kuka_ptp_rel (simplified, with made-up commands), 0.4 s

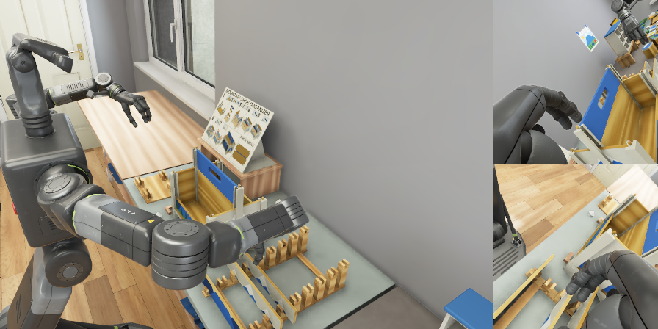R joints 106 68 -118 84 136 -79 -95, 400 -365 1037, -2 0 -100, -20 98 1, 36, tips 15 21 124, 24 72 125, 6 72 125, -10 40 66, -21 39 60. L joints 108 103 -98 111 145 -61 -63, 335 354 1183, 25 -43 -87, -43 76 -50, 60, tips 15 -9 124, 24 -84 125, 6 -84 125, -10 -40 66, -21 -39 60. Torso joints 385. Base. Camera -2 -944 1719, 48 73 -49, 85 -53 4

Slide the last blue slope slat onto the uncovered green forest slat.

R: PTP_REL {A1 -1.32, A2 6.52, A3 -0.98, A4 8.90, A5 -4.86, A6 14.02, A7 14.46}
R: GRIP(35.8)
L: GRIP(59.4)
